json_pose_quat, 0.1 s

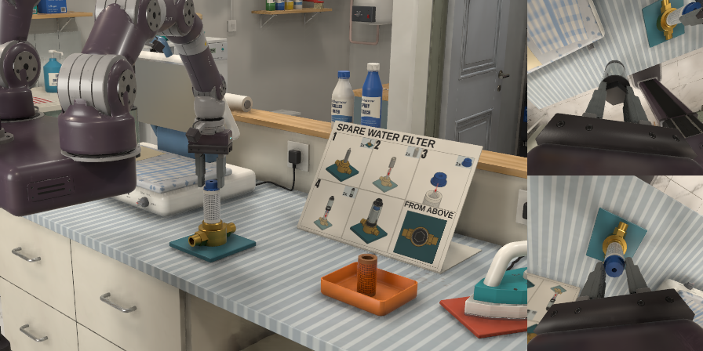R 475 69 166, 0 0 -100, -63 78 0, 37. L 393 305 335, 0 0 -100, -46 -89 0, 32. Base. Camera -488 -1241 641, 63 73 -27, 76 -65 0
{"right": {"position": [0.475, 0.069, 0.166], "rotation": [0.002, -0.333, 0.943, 0.001], "gripper": 0.037}, "left": {"position": [0.393, 0.305, 0.335], "rotation": [0.002, 0.972, -0.237, 0.002], "gripper": 0.032}, "base": [0.000, 0.000, 0.000]}

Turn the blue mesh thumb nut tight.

{"right": {"rotation": [0.001, -0.551, 0.834, 0.001]}, "left": {"position": [0.394, 0.305, 0.335], "gripper": 0.000}}
